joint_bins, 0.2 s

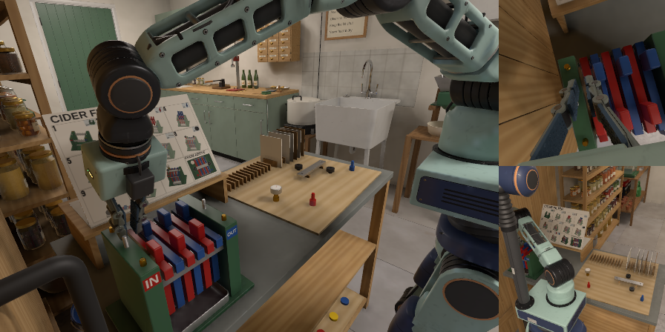R joints -65 59 -2 55 -26 58 78, 441 587 216, 44 -2 -90, -2 -100 1, 14. Torso joints 445. Base. Camera -2 723 486, 65 -66 -38, -72 -69 -4

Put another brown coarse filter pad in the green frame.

128 128 128 128 128 128 128 26 128 128 128 128
